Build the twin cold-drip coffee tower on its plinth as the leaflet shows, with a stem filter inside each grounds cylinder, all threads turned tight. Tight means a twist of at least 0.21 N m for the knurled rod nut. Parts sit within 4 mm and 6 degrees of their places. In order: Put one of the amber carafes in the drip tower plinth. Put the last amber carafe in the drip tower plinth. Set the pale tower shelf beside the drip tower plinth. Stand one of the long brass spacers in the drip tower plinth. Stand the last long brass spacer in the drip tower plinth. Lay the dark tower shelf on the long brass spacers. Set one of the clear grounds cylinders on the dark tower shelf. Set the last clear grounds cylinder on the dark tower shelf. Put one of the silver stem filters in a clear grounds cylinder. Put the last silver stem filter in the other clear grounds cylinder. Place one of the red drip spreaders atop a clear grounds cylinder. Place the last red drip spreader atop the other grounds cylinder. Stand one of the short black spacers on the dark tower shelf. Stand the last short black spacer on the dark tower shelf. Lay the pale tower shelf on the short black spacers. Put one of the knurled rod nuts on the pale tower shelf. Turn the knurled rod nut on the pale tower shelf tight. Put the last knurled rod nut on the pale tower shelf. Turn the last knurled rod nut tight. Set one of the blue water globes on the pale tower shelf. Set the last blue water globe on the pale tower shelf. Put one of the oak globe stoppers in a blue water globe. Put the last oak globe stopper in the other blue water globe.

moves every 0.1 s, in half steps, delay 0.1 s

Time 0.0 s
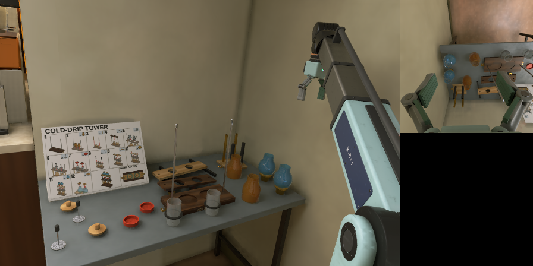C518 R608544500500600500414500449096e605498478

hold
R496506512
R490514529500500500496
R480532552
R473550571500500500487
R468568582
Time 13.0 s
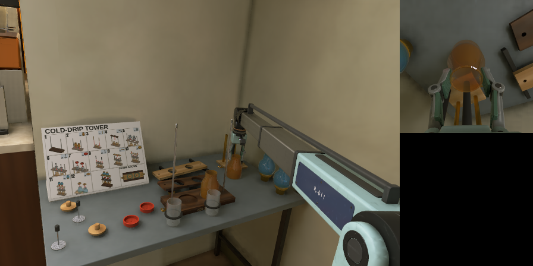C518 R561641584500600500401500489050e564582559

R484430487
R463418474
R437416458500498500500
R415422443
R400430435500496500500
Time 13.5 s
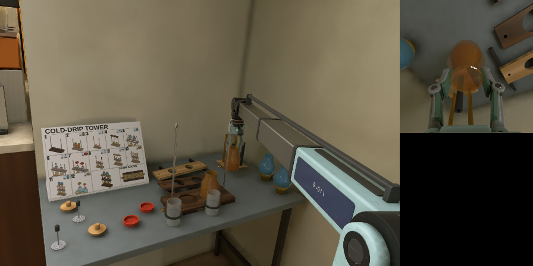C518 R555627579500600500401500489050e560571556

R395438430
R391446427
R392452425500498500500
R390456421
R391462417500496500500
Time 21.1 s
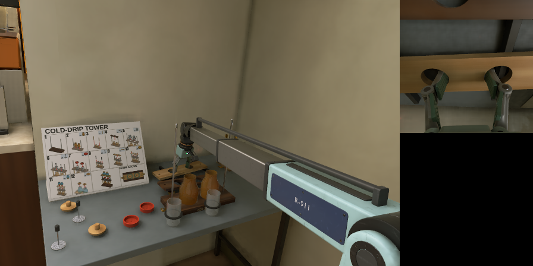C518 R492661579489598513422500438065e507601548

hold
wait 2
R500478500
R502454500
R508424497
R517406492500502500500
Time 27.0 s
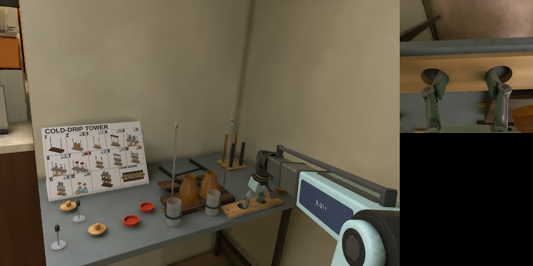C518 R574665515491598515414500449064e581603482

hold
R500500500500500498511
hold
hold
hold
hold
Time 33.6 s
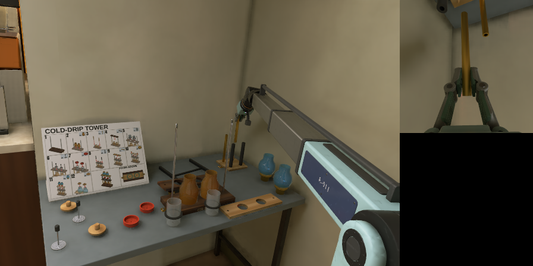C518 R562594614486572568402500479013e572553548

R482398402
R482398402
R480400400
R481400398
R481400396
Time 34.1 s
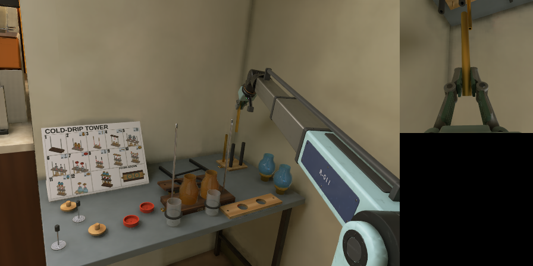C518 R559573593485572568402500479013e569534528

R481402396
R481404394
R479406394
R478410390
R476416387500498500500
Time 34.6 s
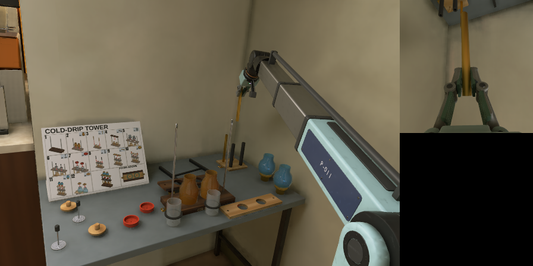C518 R555554574485572568402500479013e566520511

R475420383
R471430379
R468444376
R465468380
R468490390
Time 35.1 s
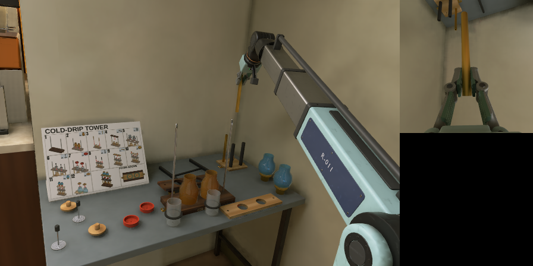C518 R549538549485572568402500478013e562507487

R473516411
R479528436
R487524466
R492514485
hold
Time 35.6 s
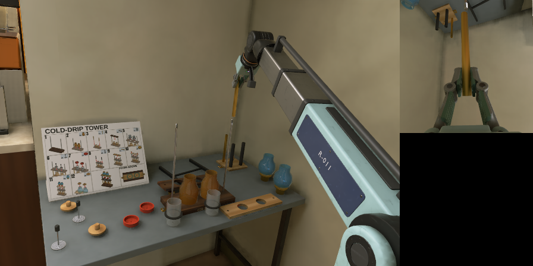C518 R544540532485572568402500478013e558509470

hold
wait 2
R500504500
R500508500
R500512500
R500514500
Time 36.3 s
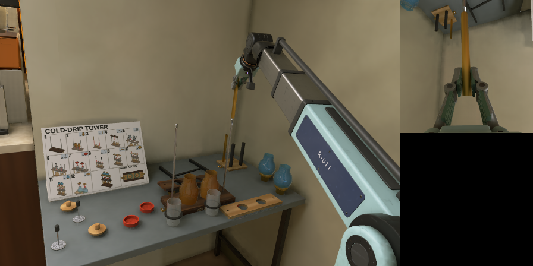C518 R543542531485572568402500478013e557510470

R500514500
R500514500
hold
hold
hold
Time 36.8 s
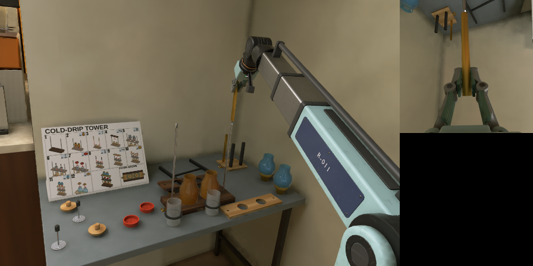C518 R543544531485572568402500478013e557512470

hold
R500514500
R500530500
R500554500
R500574498
R500596498
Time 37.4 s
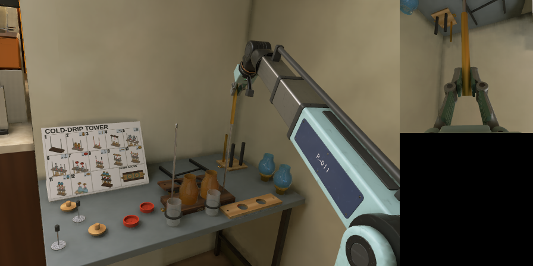C518 R543549531485572568402500478013e557516470

R500612498
R500620498
R500624498
R500624498
R500624498
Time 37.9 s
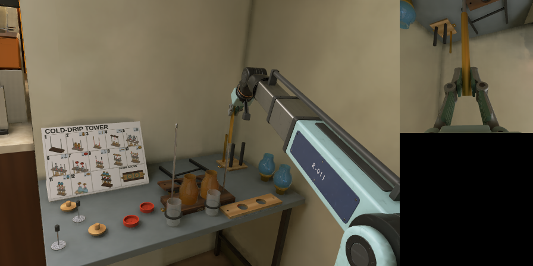C518 R543571531485571568402500478013e558536469

R500624498
R500624498
R500624498
R500624498
R500624498
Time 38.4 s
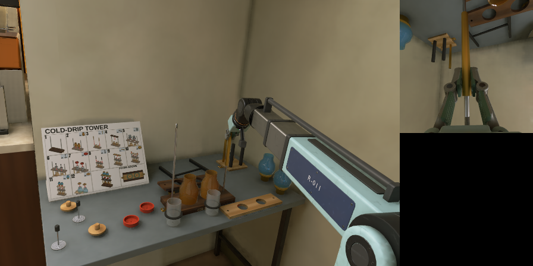C518 R544600531485571568402500478013e558563468

R500620498
R500606498
R500588498
R500566498
R500548498
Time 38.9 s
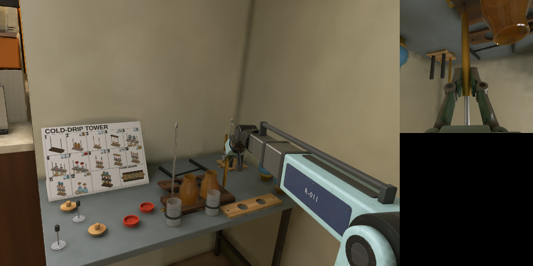C518 R544622531485571568402500478013e558579468

R500528498
hold
hold
hold
R500502498498500500513
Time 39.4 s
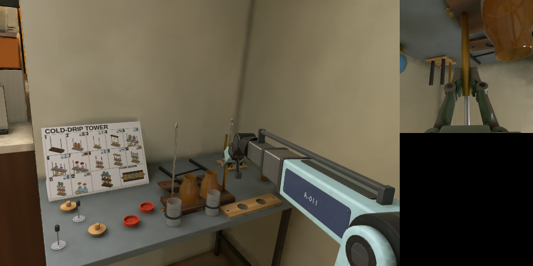C518 R544628531485571568402500478013e558584468

hold
hold
hold
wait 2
R502484486
R508468473
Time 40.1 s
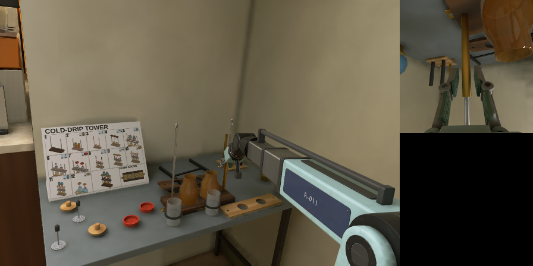C518 R544628531485572568402500478026e558584468

R520450460
R534438461500498500503
R559436486498496500503
R576438519496494499504
R574450563494494499500
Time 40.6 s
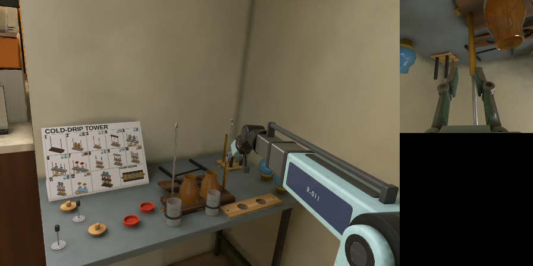C518 R552616526484573567403500476032e566573463

R556462597494492499504
R535474618494492499500
R522482628492492497500
R509490633492492497500
R503496634492492497500
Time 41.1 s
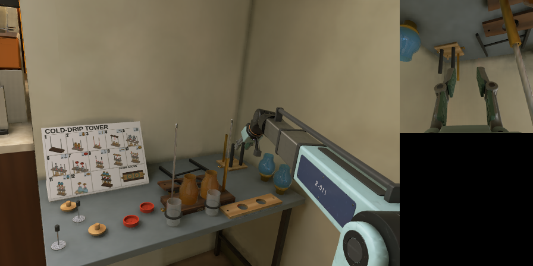C518 R560610546481576562404500471036e573567483

R498500635494490497500
R497502633494490497500
R493506632494492499500
R491512632494492499500
R491520632494494497500
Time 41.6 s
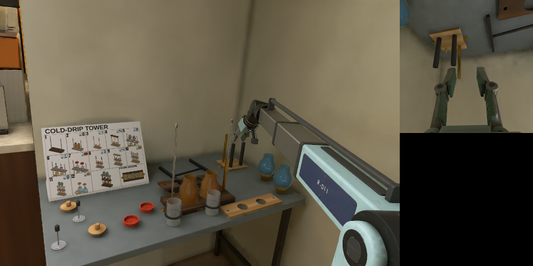C518 R559611577478579557407500464036e573566520

R489526632496494497500
R487536628
R484544623
R482552609
R482554594500500500500
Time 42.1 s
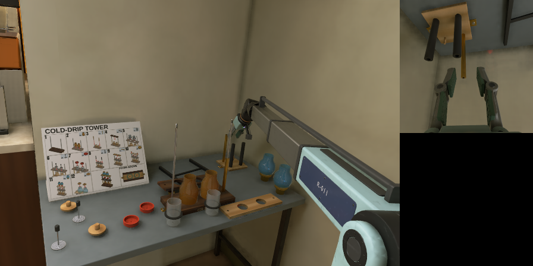C518 R557617601478581554408500462036e572570543

R484552570
R487546551
R490532529
hold
hold
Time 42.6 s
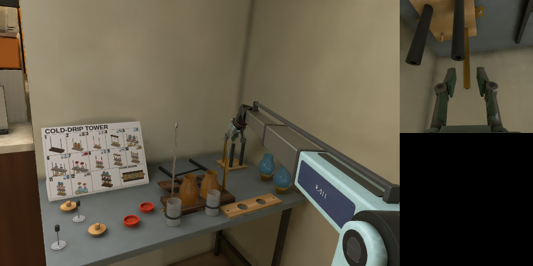C518 R554627614478581554408500462036e569579557

hold
R496518512
R491534523
R487548532
R485550534
R487546531
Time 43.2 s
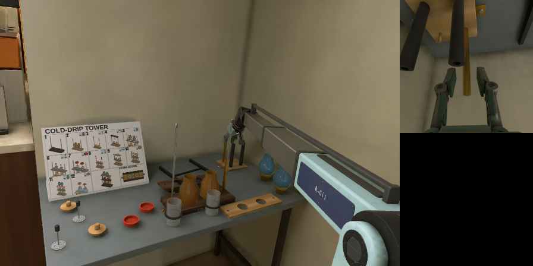C518 R552632617478581554408500462036e567586562

R490536525
R494524515
hold
hold
R500502500500500500463
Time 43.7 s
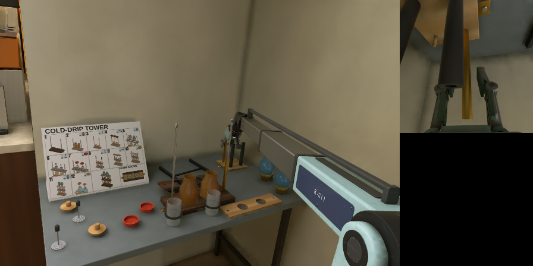C518 R551638621478581554408500462036e566590566

hold
hold
hold
hold
hold
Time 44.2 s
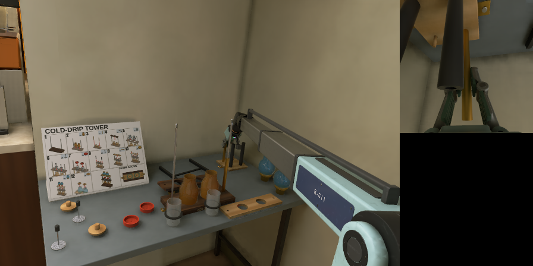C518 R551638621478581555408500462014e566590566

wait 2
R500478500
R500454500
R499424496
R494406487
R479400463500498500500
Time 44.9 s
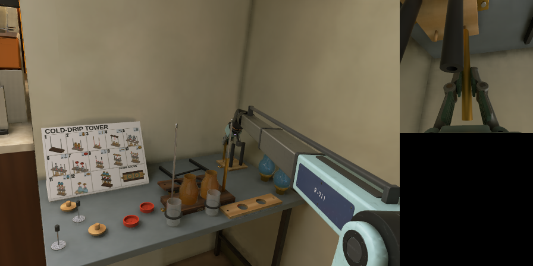C518 R551633621478581554408500462014e566585565

R467402435
R456406415500496500500
R453410406500496500500
R451410404500496500500
R449412404500494500500
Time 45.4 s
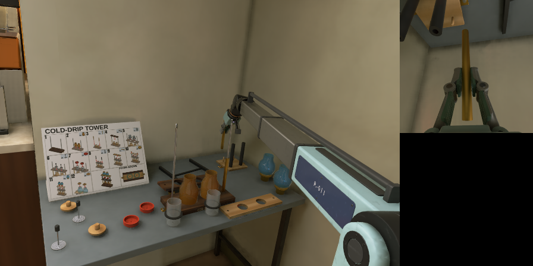C518 R543611607477581554408500460014e559563549

R449410404
R450412402500494500500
R448412401
R450414402500494500500
R450414402
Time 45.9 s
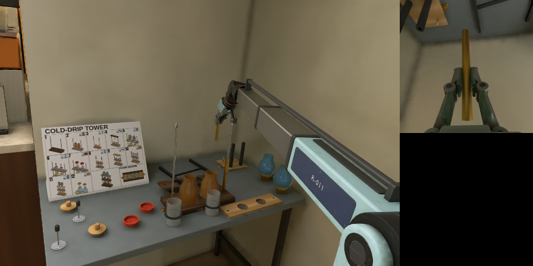C518 R533594588475581553410500457014e552550533

R450416402500494502500
R450414402
R450416400500494500500
R450416400500494500500
R450416400500494500500
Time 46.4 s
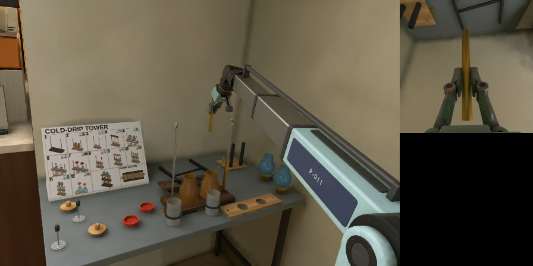C518 R522575565473581552411500454014e543532510

R448418399
R448418399500496500500
R448420397500496500500
R449420395500494500500
R447424393
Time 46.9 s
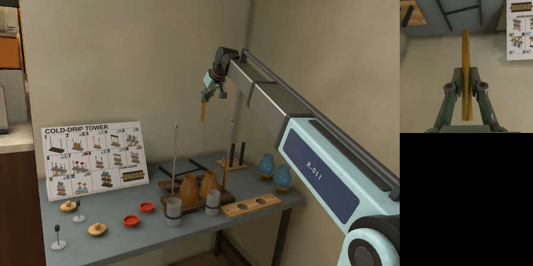C518 R511558544471581552413500451014e534517490

R447428393500496500500
R445434391
R446440387
R442454382
R443470380
